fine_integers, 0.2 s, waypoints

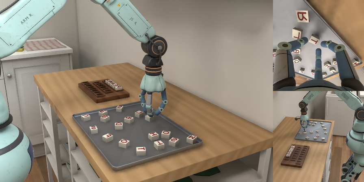R 537 -47 924, -1 1 -100, 21 -98 -1, 32, tips 0 -41 147, 14 8 147, -13 8 146. Base. Camera 1 -952 1377, 43 84 -33, 89 -46 -1
53690,-4724,92444,-31169,-3262,115,3227,0,-4109,14661,1376,798,14694,-1331,776,14644,0,0,0

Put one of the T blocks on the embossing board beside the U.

53778,-4675,91544,-31169,-3268,111,3224,0,-4093,14660,1299,738,14695,-1336,789,14640,-19,-15,1
